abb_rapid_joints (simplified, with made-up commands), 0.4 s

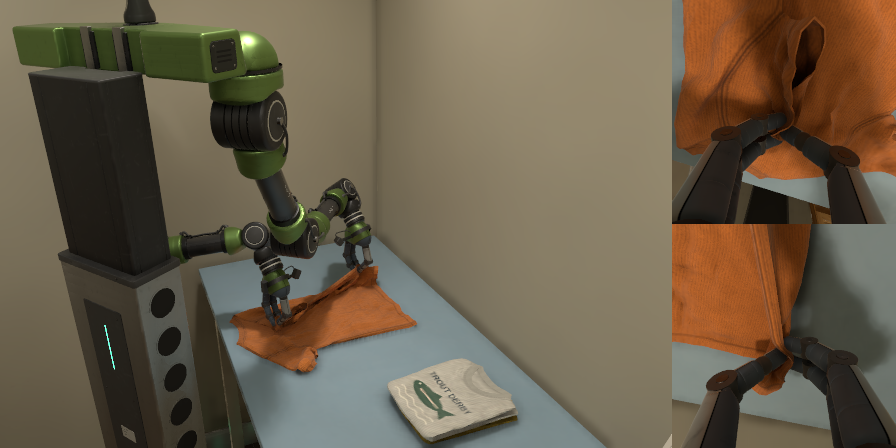R joints -14 22 72 -37 -111 -71, 571 -159 862, 0 0 -100, 23 97 0, 0, tips 0 -5 141, 12 7 145, -12 8 144. L joints -54 -9 107 32 -73 126, 249 -107 837, 0 0 -100, -27 -96 0, 0, tips 0 4 141, 12 -6 144, -12 -7 145. Torso joints 688. Base. Camera -771 -1006 1693, 76 52 -39, 56 -83 -3
T_ROB_R: MoveAbsJ [-14.4,22.5,72.0,-37.4,-110.9,-71.0], v10, fine, tool0;
T_ROB_R: g_MoveTo 0.0;
T_ROB_R: Set_thumb [0.0,-5.5,140.9];
T_ROB_R: Set_index [11.5,7.0,144.6];
T_ROB_R: Set_middle [-11.5,7.7,144.4];
T_ROB_L: MoveAbsJ [-54.4,-9.5,107.0,31.5,-72.8,126.0], v10, fine, tool0;
T_ROB_L: g_MoveTo 0.0;
T_ROB_L: Set_thumb [0.0,4.0,140.8];
T_ROB_L: Set_index [11.5,-5.8,144.2];
T_ROB_L: Set_middle [-11.5,-7.2,144.8];
Set_torso [687.6];
Set_base [0.0,0.0,0.0];

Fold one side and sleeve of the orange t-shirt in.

T_ROB_R: MoveAbsJ [-12.6,20.1,74.3,-37.4,-110.8,-71.1], v50, fine, tool0;
T_ROB_R: Set_thumb [0.0,10.8,131.4];
T_ROB_R: Set_index [11.5,-9.1,136.4];
T_ROB_R: Set_middle [-11.5,-8.2,136.4];
T_ROB_L: MoveAbsJ [-54.7,-9.6,106.6,31.5,-72.2,126.0], v20, fine, tool0;
T_ROB_L: Set_thumb [0.0,-12.7,131.5];
T_ROB_L: Set_index [11.5,9.8,136.2];
T_ROB_L: Set_middle [-11.5,9.7,136.6];
Set_base [0.1,0.0,0.0];
